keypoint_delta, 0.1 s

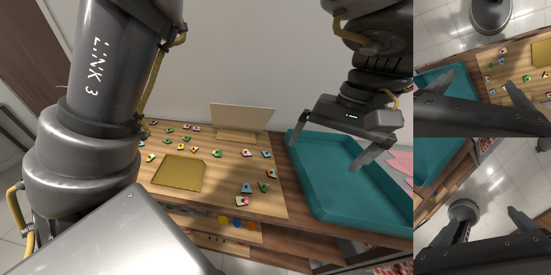R 565 247 -79, 0 100 0, 76 0 -65, 110. L 265 229 224, 0 100 0, -76 0 65, 110. Base. Head 41 39. Camera 567, 0 64 77, 100 0 0

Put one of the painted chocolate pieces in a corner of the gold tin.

R500500499500500501500500501 L500500499501500500501500500 B500500547
